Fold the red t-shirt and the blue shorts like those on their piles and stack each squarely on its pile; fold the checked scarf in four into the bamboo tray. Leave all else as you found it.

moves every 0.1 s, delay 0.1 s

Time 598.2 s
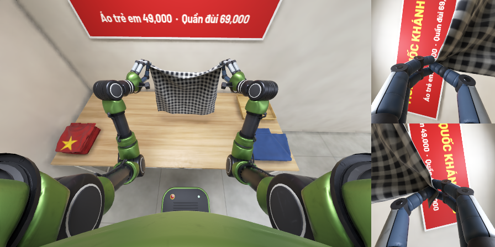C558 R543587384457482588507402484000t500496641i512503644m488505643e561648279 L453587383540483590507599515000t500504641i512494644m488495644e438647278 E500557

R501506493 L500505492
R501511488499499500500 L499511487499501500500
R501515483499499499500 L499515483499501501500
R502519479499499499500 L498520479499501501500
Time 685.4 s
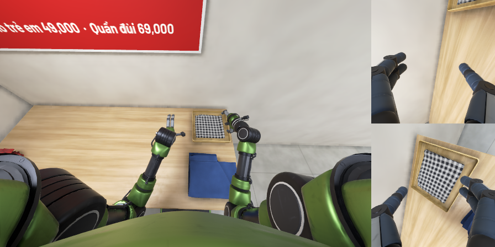C558 R563664353499585552539548422101t500441645i512558646m488558647e553656231 L475664348499543590500590457100t500559646i512442647m488442647e442657233 E500557

R497488506499494496500t500492500i500508500m500508500 L444488505505499500500t500508500i500492500m500492500
R497488506499494497500t500496500i500504500m500504500 L445490505506499500500t500504500i500496500m500496500
R498490504499494497500t500492500i500508500m500508500 L448491505505499500500t500508500i500492500m500492500
R498492504499495497500t500497500i500504500m500504500 L453493504505500500500t500504500i500496500m500496500
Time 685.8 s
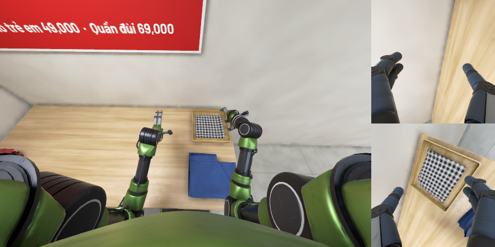C558 R562660355499586551546546424116t500433646i512566647m488566647e554657236 L457660350499538592501592462115t500567646i512435647m488434647e442656228 E500557

R499495503499496497500t500493500i500507500m500507500 L462495504504500500500t500508500i500492500m500492500
R499496502499497498500t500495500 L471497503t500505500m500495500
L482498501
L491499500501499501500
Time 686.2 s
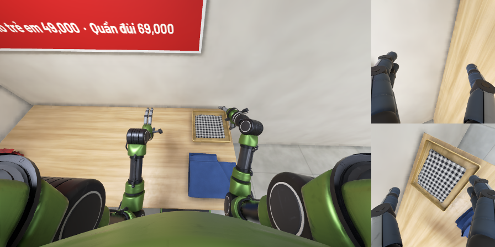C558 R561658356499586550551544426126t500426646i512573646m488574647e555657240 L445659351499535594501594465126t500575646i512426647m488426647e444656225 E500557

hold
L499499499
hold
hold
hold
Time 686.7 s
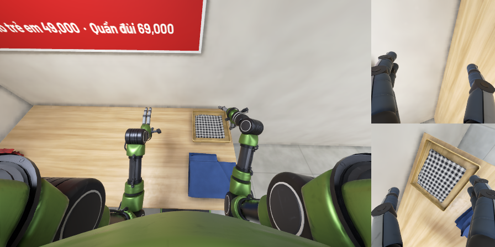C558 R561658356499587550551543426126t500425646i512574646m488574647e555657240 L444658351498534594500594466126t500575646i512426647m488426647e444656225 E500557

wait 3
B499502500
B496507500
R500499499 B491514500
B487522500
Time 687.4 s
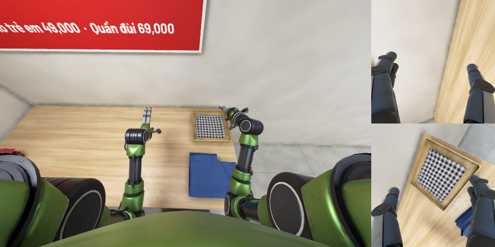C558 R561659356499587550551543426126t500425646i512574646m488574647e554657240 L443658351498534594500594466126t500575646i512426647m488426647e444656225 E500557

B483530500
B479537499
B475542499
B472547500
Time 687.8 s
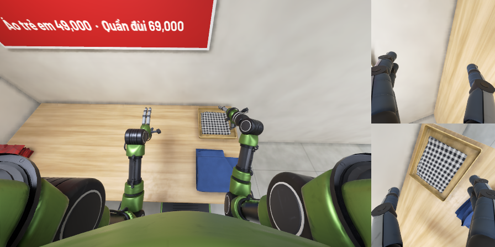C558 R561658356499587550551543426126t500425646i512574646m488574647e557657241 L443658351498534594500594466126t500575646i512426647m488426647e446656226 E500557

B469552500
B468555499
B466558499
B465560500
